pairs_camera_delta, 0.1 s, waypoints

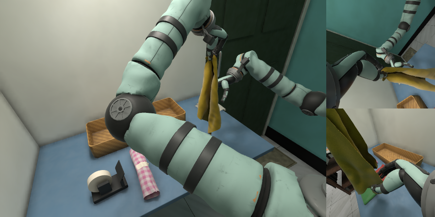R 211 -34 673, -22 92 -32, -87 -4 50, 30, tips 13 18 105, 18 60 106, 4 61 106. L 158 -165 543, 5 60 80, -85 44 -28, 0, tips 12 -31 105, 17 -40 105, 3 -39 106. Base. Camera 1370, -8 -83 -56

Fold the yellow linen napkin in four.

R: position x=-1 y=+4 z=-1 rotation rx=+0.0 ry=+0.3 rz=+0.0 grip=+1 thumb thumb_x=+0 thumb_y=+0 thumb_z=+0 index index_x=+0 index_y=+1 index_z=+0 middle middle_x=+0 middle_y=+0 middle_z=+0 | L: position x=-1 y=-1 z=+0 thumb thumb_x=+4 thumb_y=-25 thumb_z=-11 index index_x=-1 index_y=+15 index_z=-8 middle middle_x=+1 middle_y=+9 middle_z=-5 | base forward=+0 left=-1 turn_left=+0.0
